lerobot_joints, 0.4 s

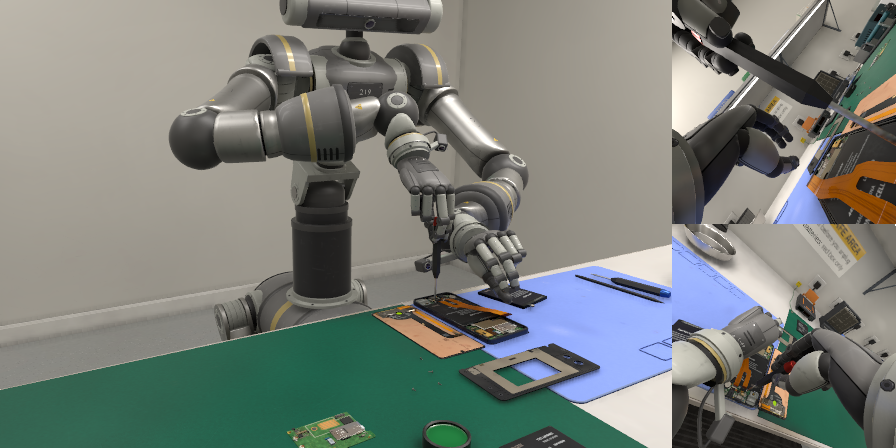R joints 91 44 -72 116 35 -86 75, 669 -138 111, 9 1 -100, 98 -15 9, 1, tips 13 32 104, 21 45 106, 5 47 105, -9 36 47, -18 35 43. L joints 79 11 -82 76 -42 -46 83, 780 -106 56, 82 -10 -57, -48 43 -76, 19, tips 13 -24 104, 20 -55 105, 6 -55 105, -8 -34 56, -18 -32 50. Torso joints 165. Camera 1250 -619 298, -86 46 -23, 48 88 0
{"right_j1.pos": 91.1, "right_j2.pos": 44.5, "right_j3.pos": -71.5, "right_j4.pos": 115.7, "right_j5.pos": 35.3, "right_j6.pos": -86.3, "right_j7.pos": 74.7, "right_grip.pos": 2, "right_thumb_x.pos": 12.6, "right_thumb_y.pos": 32.3, "right_thumb_z.pos": 103.7, "right_index_x.pos": 21.4, "right_index_y.pos": 45.4, "right_index_z.pos": 105.8, "right_middle_x.pos": 5.1, "right_middle_y.pos": 46.9, "right_middle_z.pos": 105.0, "right_ring_x.pos": -8.9, "right_ring_y.pos": 35.9, "right_ring_z.pos": 47.3, "right_little_x.pos": -18.4, "right_little_y.pos": 35.2, "right_little_z.pos": 43.0, "left_j1.pos": 78.8, "left_j2.pos": 10.6, "left_j3.pos": -81.8, "left_j4.pos": 76.2, "left_j5.pos": -42.2, "left_j6.pos": -46.3, "left_j7.pos": 83.2, "left_grip.pos": 23, "left_thumb_x.pos": 12.8, "left_thumb_y.pos": -23.6, "left_thumb_z.pos": 104.4, "left_index_x.pos": 19.8, "left_index_y.pos": -55.3, "left_index_z.pos": 105.2, "left_middle_x.pos": 5.8, "left_middle_y.pos": -54.6, "left_middle_z.pos": 105.4, "left_ring_x.pos": -8.4, "left_ring_y.pos": -33.7, "left_ring_z.pos": 55.6, "left_little_x.pos": -18.4, "left_little_y.pos": -32.5, "left_little_z.pos": 50.5, "t1.pos": 164.7}

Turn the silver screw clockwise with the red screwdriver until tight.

{"right_j1.pos": 91.7, "right_j2.pos": 39.4, "right_j3.pos": -72.1, "right_j4.pos": 113.8, "right_j5.pos": 32.3, "right_j6.pos": -98.8, "right_j7.pos": 87.6, "right_grip.pos": 0, "right_thumb_x.pos": 14.1, "right_thumb_y.pos": 45.9, "right_thumb_z.pos": 98.7, "right_index_x.pos": 18.4, "right_index_y.pos": 37.0, "right_index_z.pos": 102.6, "right_middle_x.pos": 4.9, "right_middle_y.pos": 39.7, "right_middle_z.pos": 101.6, "right_ring_x.pos": -9.1, "right_ring_y.pos": 36.1, "right_ring_z.pos": 47.2, "right_little_x.pos": -18.1, "right_little_y.pos": 35.2, "right_little_z.pos": 42.9, "left_j1.pos": 79.0, "left_j2.pos": 10.7, "left_j3.pos": -81.7, "left_j4.pos": 76.6, "left_j5.pos": -41.9, "left_j6.pos": -46.5, "left_j7.pos": 82.8, "left_grip.pos": 23, "left_thumb_x.pos": 13.1, "left_thumb_y.pos": -22.8, "left_thumb_z.pos": 104.4, "left_index_x.pos": 20.5, "left_index_y.pos": -55.2, "left_index_z.pos": 105.0, "left_middle_x.pos": 5.8, "left_middle_y.pos": -54.7, "left_middle_z.pos": 105.4, "left_ring_x.pos": -8.4, "left_ring_y.pos": -33.8, "left_ring_z.pos": 55.1, "left_little_x.pos": -18.2, "left_little_y.pos": -32.4, "left_little_z.pos": 50.5, "t1.pos": 163.3}
